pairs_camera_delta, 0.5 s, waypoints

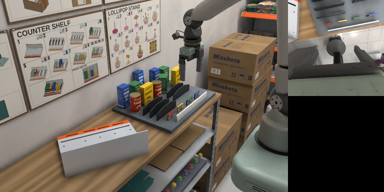R 196 -95 1141, 4 89 46, 68 -36 64, 110. Base. Camera 688, -3 -89 -45

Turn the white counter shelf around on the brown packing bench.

position x=-141 y=+106 z=-91 rotation rx=-0.1 ry=+1.8 rz=+1.2 | base forward=+0 left=+0 turn_left=+0.0
